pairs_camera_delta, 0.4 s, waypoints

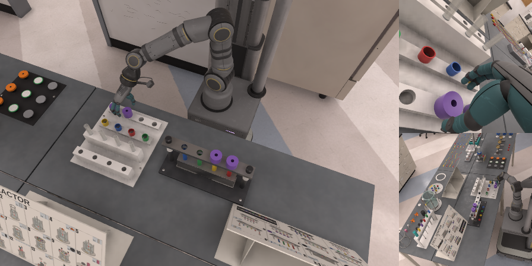R -294 -98 1124, -2 51 86, -72 59 -36, 61, tips 13 2 104, 20 75 105, 5 76 105. Base. Camera 990, 2 -50 -86

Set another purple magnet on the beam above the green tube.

position x=+0 y=+7 z=+11 rotation rx=+0.4 ry=+0.0 rz=+0.1 grip=-10 thumb thumb_x=+0 thumb_y=+5 thumb_z=+0 index index_x=+0 index_y=-5 index_z=+0 middle middle_x=+0 middle_y=-5 middle_z=+0 | base forward=+0 left=+0 turn_left=+0.0
